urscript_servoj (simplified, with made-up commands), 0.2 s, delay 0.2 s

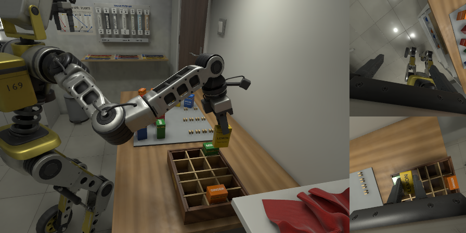R joints 132 113 -100 88 -115 99 19, 243 -697 190, 22 -26 -94, -76 -65 0, 25. L joints -9 139 42 101 144 -100 39, 325 240 411, 0 0 -100, 0 -100 0, 110. Torso joints 373. Base. Camera -294 -850 507, 75 47 -47, 55 -83 4
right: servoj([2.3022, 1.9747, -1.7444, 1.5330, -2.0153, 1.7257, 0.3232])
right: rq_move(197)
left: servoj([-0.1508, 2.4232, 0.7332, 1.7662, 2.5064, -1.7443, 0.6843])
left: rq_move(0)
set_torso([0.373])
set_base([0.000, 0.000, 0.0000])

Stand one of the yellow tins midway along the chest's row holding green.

right: servoj([2.2958, 2.0526, -1.6911, 1.4199, -2.0282, 1.6821, 0.0569])
right: rq_move(255)
left: servoj([-0.1507, 2.4223, 0.7326, 1.7685, 2.5052, -1.7428, 0.6848])
set_base([0.000, 0.000, 0.0003])
